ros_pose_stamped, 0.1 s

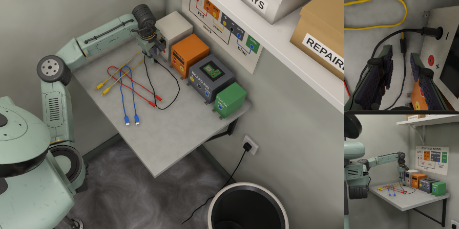R 771 303 67, 18 6 -98, 97 15 18, 28. Base. Camera 234 -485 1196, 32 39 -86, 80 -60 3
pose: {position: {x: 0.7710, y: 0.3032, z: 0.0665}, orientation: {x: 0.648, y: 0.756, z: 0.081, w: 0.047}}
gripper: {position: 0.0282}
base: {forward: 0.0000, left: 0.0000, turn_left: 0.000}

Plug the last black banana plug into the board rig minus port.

pose: {position: {x: 0.7801, y: 0.3018, z: 0.0441}, orientation: {x: 0.666, y: 0.744, z: 0.042, w: 0.035}}
base: {forward: 0.0000, left: -0.0001, turn_left: 0.000}
